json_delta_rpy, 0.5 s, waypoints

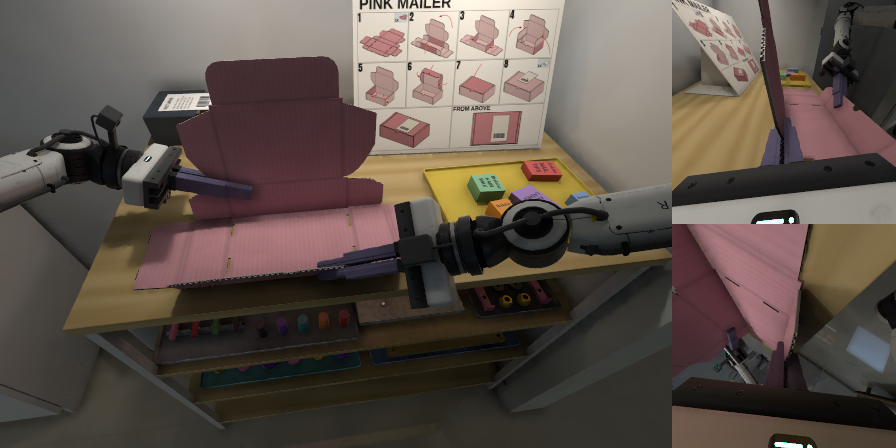R 404 -36 35, 26 84 -48, -89 1 -46, 3. L 573 87 54, -8 -95 -30, -98 1 21, 3. Head -8 48. Camera 148 -11 422, 66 -9 -74, -14 -99 0

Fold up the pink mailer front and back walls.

{"right": {"position": {"x": -0.2, "y": 0.2, "z": 0.1}, "rotation": {"roll": 0.0, "pitch": 0.3, "yaw": 0.0}, "grip": 0.26}, "left": {"position": {"x": 0.0, "y": 0.1, "z": -2.0}, "rotation": {"roll": 0.1, "pitch": -0.2, "yaw": 0.2}, "grip": 0.00}, "head": {"pan": 0.0, "tilt": -0.1}}
